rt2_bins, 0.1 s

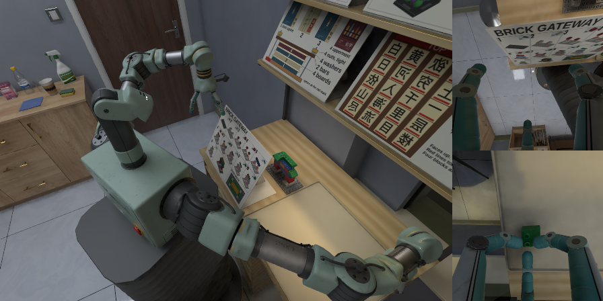R 400 -679 26, 0 0 -100, 80 60 0, 20, tips 0 -18 133, 16 9 133, -16 9 133. L 483 181 336, 0 0 -100, 0 -100 0, 142, tips 0 82 147, 71 -41 147, -71 -41 147. Base. Camera -127 -508 944, 51 51 -70, 65 -76 -8

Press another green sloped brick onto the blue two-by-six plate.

0 128 128 128 128 128 128 219 128 128 128 128 128 128 128 128 128 128 128 128 128 128 128 0 128 128 128 128 128 128 128 128 128 128 128 128
